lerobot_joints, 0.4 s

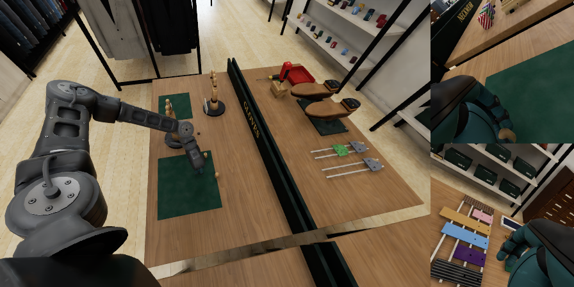R joints 36 106 -28 131 -110 78 -103, 422 -458 1103, 0 1 -100, 76 -65 -1, 56, tips 15 11 124, 24 82 125, 6 82 125, -10 41 66. L joints 70 86 -109 106 124 -49 -101, 326 374 785, 1 0 -100, 8 100 0, 8, tips 15 -34 124, 24 -58 125, 6 -56 125, -10 -42 56. Torso joints 350. Base. Head 53 56. Camera 202 57 1502, 33 45 -83, 80 -60 0
{"right_j1.pos": 36.0, "right_j2.pos": 105.8, "right_j3.pos": -28.0, "right_j4.pos": 130.6, "right_j5.pos": -110.0, "right_j6.pos": 78.0, "right_j7.pos": -102.9, "right_grip.pos": 58, "right_thumb_x.pos": 15.3, "right_thumb_y.pos": 11.3, "right_thumb_z.pos": 124.5, "right_index_x.pos": 24.2, "right_index_y.pos": 81.7, "right_index_z.pos": 125.5, "right_middle_x.pos": 6.3, "right_middle_y.pos": 82.0, "right_middle_z.pos": 125.3, "right_ring_x.pos": -9.9, "right_ring_y.pos": 40.6, "right_ring_z.pos": 65.9, "left_j1.pos": 69.7, "left_j2.pos": 85.9, "left_j3.pos": -108.8, "left_j4.pos": 106.2, "left_j5.pos": 123.5, "left_j6.pos": -49.3, "left_j7.pos": -100.5, "left_grip.pos": 9, "left_thumb_x.pos": 15.2, "left_thumb_y.pos": -34.1, "left_thumb_z.pos": 123.8, "left_index_x.pos": 24.1, "left_index_y.pos": -58.2, "left_index_z.pos": 125.2, "left_middle_x.pos": 5.7, "left_middle_y.pos": -56.3, "left_middle_z.pos": 124.9, "left_ring_x.pos": -9.8, "left_ring_y.pos": -41.9, "left_ring_z.pos": 56.5, "t1.pos": 350.2, "forward.pos": 0.0, "left.pos": 0.0, "turn_left.pos": 0.0, "pan.pos": 53.1, "tilt.pos": 56.1}

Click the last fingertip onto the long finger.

{"right_j1.pos": 36.0, "right_j2.pos": 105.8, "right_j3.pos": -28.0, "right_j4.pos": 130.6, "right_j5.pos": -110.0, "right_j6.pos": 78.0, "right_j7.pos": -102.9, "right_grip.pos": 58, "right_thumb_x.pos": 15.2, "right_thumb_y.pos": 11.4, "right_thumb_z.pos": 124.5, "right_index_x.pos": 24.2, "right_index_y.pos": 81.7, "right_index_z.pos": 125.5, "right_middle_x.pos": 6.3, "right_middle_y.pos": 82.0, "right_middle_z.pos": 125.2, "right_ring_x.pos": -9.9, "right_ring_y.pos": 40.6, "right_ring_z.pos": 66.0, "left_j1.pos": 74.7, "left_j2.pos": 92.8, "left_j3.pos": -101.1, "left_j4.pos": 106.0, "left_j5.pos": 125.4, "left_j6.pos": -56.2, "left_j7.pos": -89.0, "left_grip.pos": 0, "left_thumb_x.pos": 16.2, "left_thumb_y.pos": -49.6, "left_thumb_z.pos": 118.6, "left_index_x.pos": 22.2, "left_index_y.pos": -48.8, "left_index_z.pos": 121.7, "left_middle_x.pos": 5.4, "left_middle_y.pos": -49.6, "left_middle_z.pos": 121.7, "left_ring_x.pos": -10.3, "left_ring_y.pos": -42.4, "left_ring_z.pos": 55.9, "t1.pos": 350.2, "forward.pos": 0.0, "left.pos": 0.0, "turn_left.pos": 0.0, "pan.pos": 53.0, "tilt.pos": 56.1}
